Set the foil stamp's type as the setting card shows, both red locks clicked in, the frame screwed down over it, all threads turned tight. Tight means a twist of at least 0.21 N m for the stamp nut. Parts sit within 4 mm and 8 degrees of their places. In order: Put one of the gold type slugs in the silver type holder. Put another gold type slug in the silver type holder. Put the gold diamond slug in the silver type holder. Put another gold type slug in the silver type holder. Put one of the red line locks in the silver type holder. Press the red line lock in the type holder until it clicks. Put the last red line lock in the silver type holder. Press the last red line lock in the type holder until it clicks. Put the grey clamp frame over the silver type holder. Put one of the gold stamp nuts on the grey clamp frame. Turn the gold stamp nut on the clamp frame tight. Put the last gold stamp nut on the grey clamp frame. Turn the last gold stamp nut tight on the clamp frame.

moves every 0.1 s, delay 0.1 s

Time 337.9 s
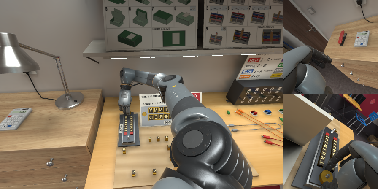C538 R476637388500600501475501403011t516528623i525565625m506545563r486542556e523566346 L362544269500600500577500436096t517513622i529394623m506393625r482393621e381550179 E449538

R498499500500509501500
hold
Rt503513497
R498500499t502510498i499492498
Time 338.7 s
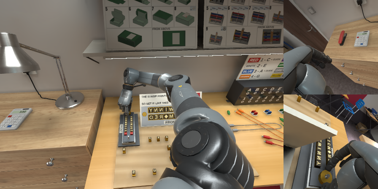C538 R476637389499600501467501406013t516526624i525566625m506545563r486543556e529566346 L362544269500600500577500436096t517513622i529394623m506393625r482393621e381550179 E449538

R499498498501452499500t500498500i500503500
R500498498501446499500t500495499i500504500m500499502r500499502
R502497498501443499500t501495500i500504500m500499505r500499505
R504498499500442499500m500500506r500499505 L501499500
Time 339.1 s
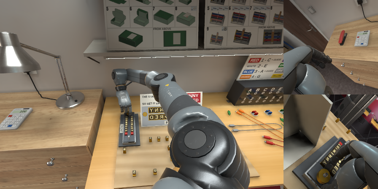C538 R476637387498600501537501407018t516523623i526570625m506545564r487542557e516564346 L362544269500600500577500436096t517513622i529394623m506393625r482393621e381550179 E449538

R504499500500442499500m500500506r500499505
R503499500501442499500m500500506r500499505
R503499501501442499500m500500505r500499505e512475504
R503500500500444499500m500500504
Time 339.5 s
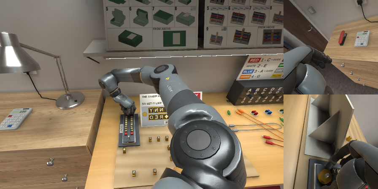C538 R476636387498600500595502468021t516520624i526572625m506544572r487540564e517557348 L362544269500600500577500436096t517513622i529394623m506393625r482393621e381550179 E449538

R502501500500448499500 L500500498
R501502500501456499500 L501500499
R501501500500474499500
R501500500500491500500
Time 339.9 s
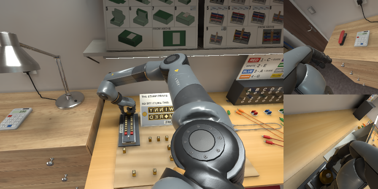C538 R477637387500600499592501539021t516520624i526572625m506544575r487540566e524547348 L362544269500600500577500436096t517513622i529394623m506393625r482393621e381550180 E449538

hold
hold
Rt501503500i500498500
Rt501506500i500496500
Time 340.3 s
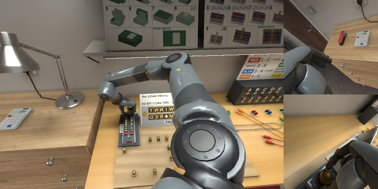C538 R477637387499600499591501542021t516520624i526572625m506544575r487540566e526547348 L362544269500600500577500436096t517513622i529394623m506393625r482393621e381550179 E449538

Rt500505500
Rt500505500i500496500
Rt500504500i500499500
Rt500504500i500501500
